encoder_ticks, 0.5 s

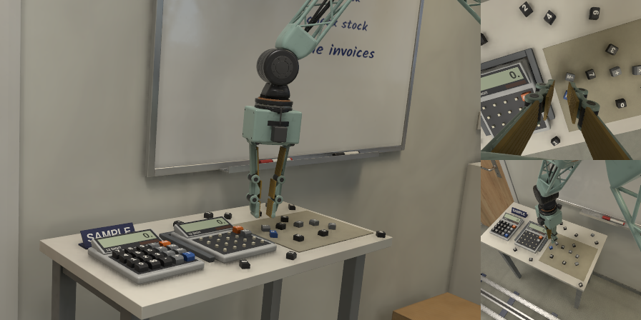R joints 31 49 97 1 34 83, 741 -418 870, 1 0 -100, -91 41 -1, 28. Torso joints 152. Base. Camera 1762 560 1248, -68 -71 -19, -73 68 8
2397,2606,3149,2059,2430,2990,28,152,0,0,2048

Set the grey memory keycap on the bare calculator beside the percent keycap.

2411,2615,3174,2049,2401,3064,28,152,0,0,2048
